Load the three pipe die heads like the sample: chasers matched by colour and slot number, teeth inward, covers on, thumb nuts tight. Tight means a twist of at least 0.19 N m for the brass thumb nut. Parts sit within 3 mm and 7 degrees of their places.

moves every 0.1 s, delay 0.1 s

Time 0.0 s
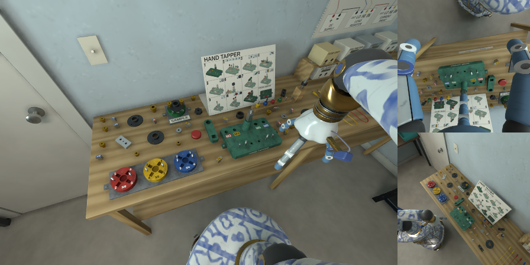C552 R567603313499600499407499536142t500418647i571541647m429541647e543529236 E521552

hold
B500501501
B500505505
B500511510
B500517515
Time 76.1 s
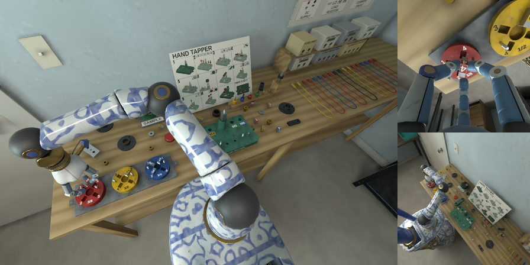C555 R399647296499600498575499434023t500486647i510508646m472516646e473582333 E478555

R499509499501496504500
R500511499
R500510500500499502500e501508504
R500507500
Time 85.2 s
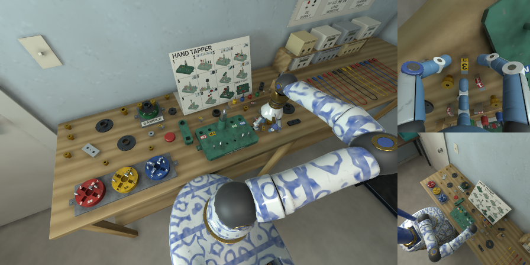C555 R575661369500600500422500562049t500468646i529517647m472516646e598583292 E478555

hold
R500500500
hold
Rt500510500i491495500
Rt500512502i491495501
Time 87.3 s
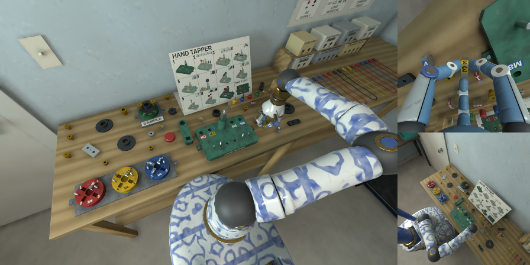C555 R574653369500600500422500562024t500488647i513508646m472516646e597581292 E478555

R475464491500508500500e490477495
R459480485500513500500e489477496
R446491481500518500500e487477498
R438497478500521501500e484476502
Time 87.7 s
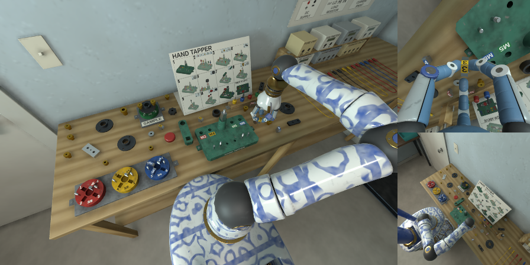C555 R564641366501600501429500571024t500488647i513508646m472516646e593571289 E478555

R434500476500522501500e481474505
R433500475500523502500e476472508
R432500475500522502500e472472512
R433500475500522502500e468472515
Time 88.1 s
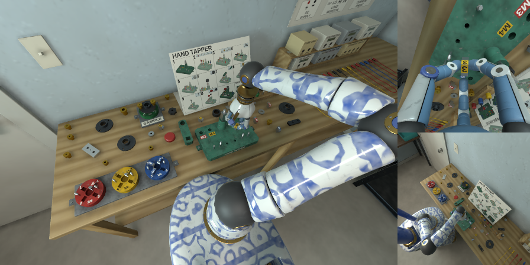C555 R538640355502600501455500589024t500488647i513508646m472516646e585559291 E478555

R433500476500522502500e464473516
R433500475500521502500e458473516
R433500474500521502500e453474514
R434500473500521502500e448475512
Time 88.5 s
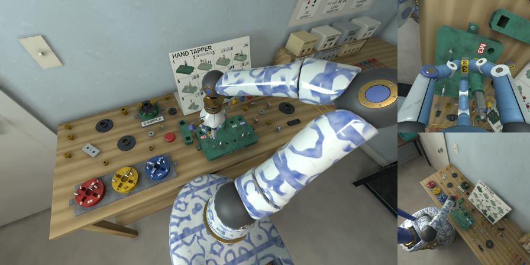C555 R510640345502600501486499599024t500488647i513508646m472516646e568546297 E478555

R434500473500521502500e444477508
R434500472499521502500e441480504
R434500472499522502500e441484501
R435500472500522502500e443489501
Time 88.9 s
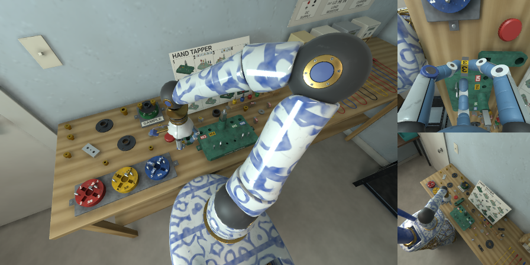C555 R479640331503600501521499598024t500488647i513508646m472516646e543536300 E478555

R435499471500522502500e448496505
R434499471500522502500e453503512
R434499471500522502500e454509518
R435500471500522501500e453513518
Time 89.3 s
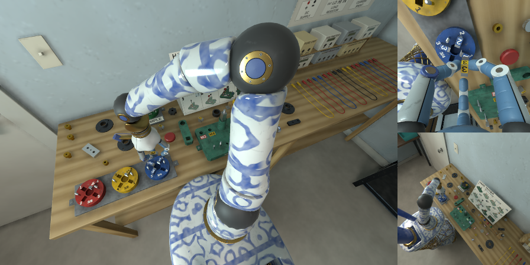C555 R455640321503600501547498588024t500488647i513508646m472516646e520534303 E478555

R436500471500522501500e452516515
R440500473500521502500e454516511
R453503479500516502500
R467507485500511501500
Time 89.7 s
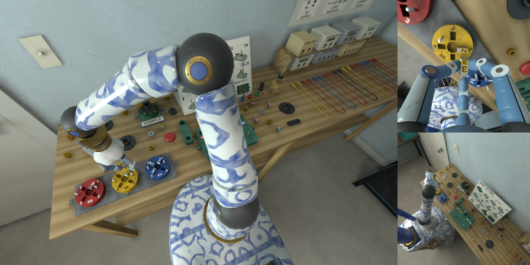C555 R427640307503600500574498567024t500488647i513508646m472516646e500540309 E478555

R481516491500507501500
R491522496
R498516499
hold
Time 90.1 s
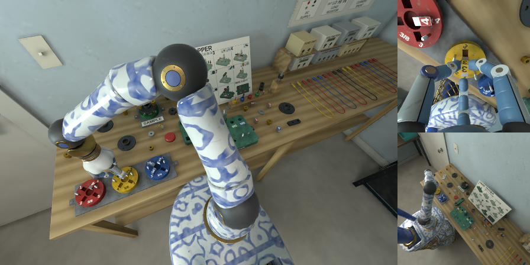C555 R420646304503600499580498560024t500488647i513508646m472516646e490545311 E478555

hold
hold
R500503503496497500500
R500507505493495500500
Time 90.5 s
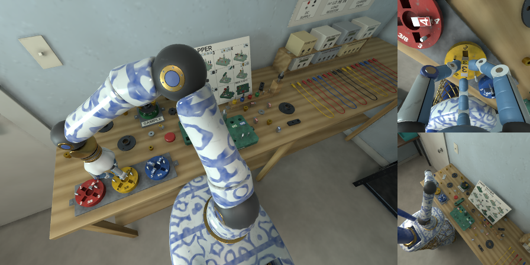C555 R420648304503600500580498561024t500488647i513508646m472516646e489545311 E478555

R500510504494497500500
R500510500
R500507499
R500505500
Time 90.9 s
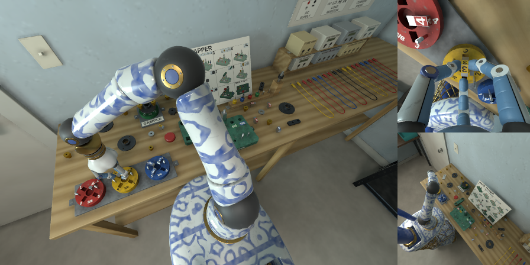C555 R420651305503600492577503564024t500488647i513508646m472516646e489549316 E478555

hold
hold
hold
R500501500
R501502500
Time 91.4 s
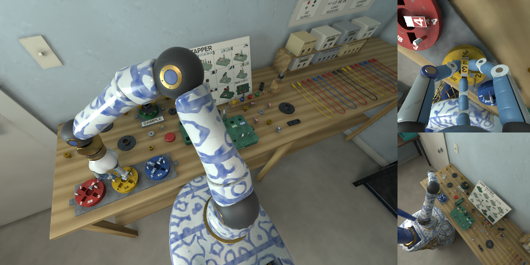C555 R420653305503600492577503564024t500488647i513508646m472516646e488549316 E478555

R501502500
R501501500
R500501500500499500500
R500501500
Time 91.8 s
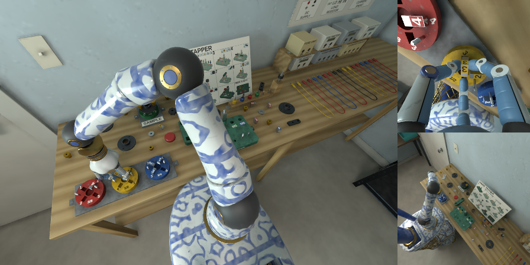C555 R420654305503600492577503564024t500488647i513508646m472516646e488549316 E478555

R500501500
hold
R500502500
R500502500e500503504
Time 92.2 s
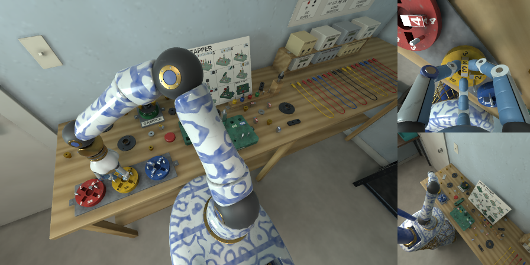C555 R420654305503600492576503565024t500488647i513508646m472516646e488549317 E478555

hold
hold
R500500500
hold
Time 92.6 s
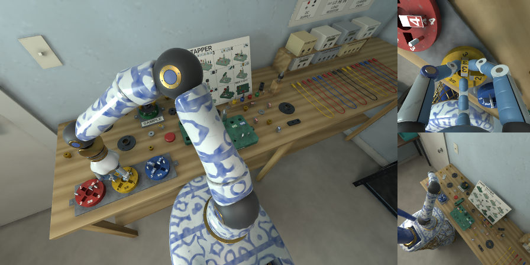C555 R420655305503600492576503565024t500488647i513508646m472516646e488550318 E478555

hold
R501502500
R501505500
R500504500
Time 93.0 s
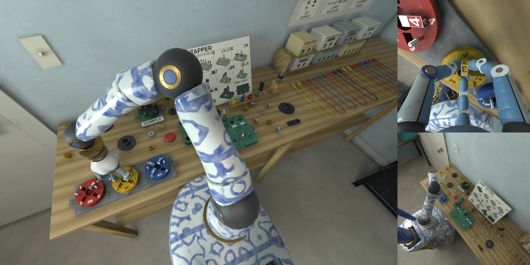C555 R420655305503600492576503565024t500488647i513508646m472516646e488550318 E478555

hold
hold
Rt500488500i507504500
Rt500490497i508505498
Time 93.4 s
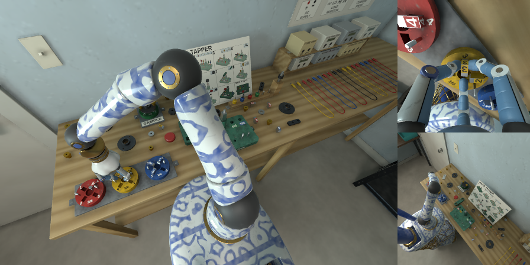C555 R420656305503600492576503565024t500488647i513508646m472516646e487551318 E478555

Rt500490497
Rt500493499i506503500
Rt500497502i502500502
Rt500500502i500499502
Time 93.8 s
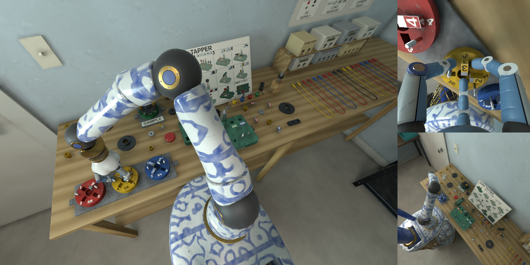C555 R420656305503600492576503565036t500478644i519513644m472516646e487551318 E478555

hold
Ri498498501
Ri497498501
Ri497497502
hold
